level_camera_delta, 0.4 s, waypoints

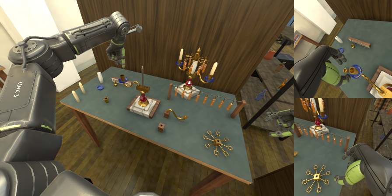R 478 371 248, -46 87 20, 41 0 91, 34, tips 15 13 124, 16 80 126, 6 43 74, -10 40 66, -21 39 59. L -147 282 596, 5 100 -5, 60 -8 -80, 37, tips 15 -21 125, 24 -72 125, 6 -73 125, -10 -40 66, -22 -39 60. Base. Head 24 42. Camera 573, 0 67 74, 100 0 0

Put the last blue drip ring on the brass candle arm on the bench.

R501500499500500500499t500500500i500500500m500500499r500500500l500500500 L501499498500500500499t500500500i500500500m500500500l500500500 B503503496
